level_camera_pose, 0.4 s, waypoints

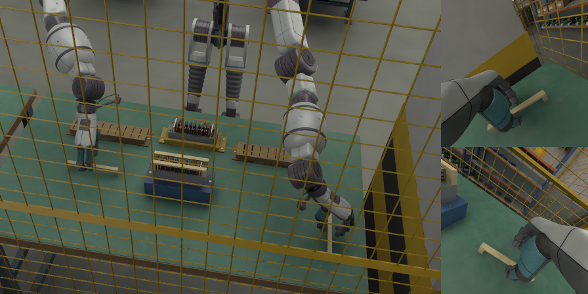R -371 1350 1239, -1 100 -5, -11 -5 -99, 53, tips 22 23 153, 29 96 155, 6 96 155. L 444 1378 997, 4 100 -1, -98 4 19, 28, tips 21 -34 153, 30 -81 154, 6 -83 154. Base. Camera 1420, 4 71 70, 100 -6 0
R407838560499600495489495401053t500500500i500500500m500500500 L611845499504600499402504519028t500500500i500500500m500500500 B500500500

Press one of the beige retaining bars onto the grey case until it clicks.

R407838560499600495489495401034t500507500i500488500m500488500 L611845499504600499402504519030t500501500i500498500m500499500
